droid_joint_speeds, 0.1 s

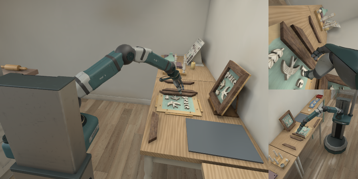R joints 43 55 62 19 -41, 614 -536 923, -10 -44 -89, 98 -21 -1, 55, tips 15 12 125, 24 82 125, 6 82 125. Torso joints 598. Base. Camera -507 -383 1432, 89 15 -42, 17 -99 1

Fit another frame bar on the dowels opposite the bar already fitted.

[0.00, 0.00, 0.00, 0.00, 0.00, 0.42, 0.000, 0.000, 0.000, 0.000, 0.000, 0.000, 0.000, 0.000, 0.000, 0.000, 0.000, 0.000, 0.00]
